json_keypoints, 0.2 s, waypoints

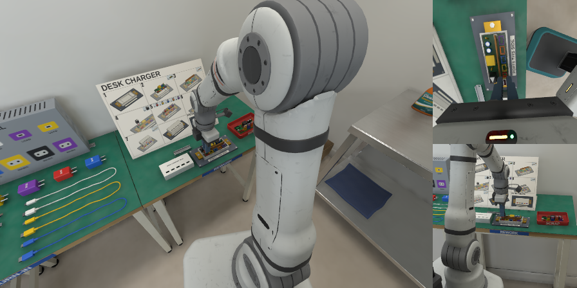R 463 103 859, 1 1 -100, -92 -39 -2, 8. Camera 1 137 1390, 66 -11 -74, -16 -99 0
{"arm": {"points": [461.5, 102.2, 978.5, 476.0, 108.2, 858.8, 450.4, 97.3, 858.3]}}

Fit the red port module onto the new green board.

{"arm": {"points": [461.7, 102.2, 973.3, 472.5, 106.7, 853.5, 454.1, 98.9, 853.2]}}
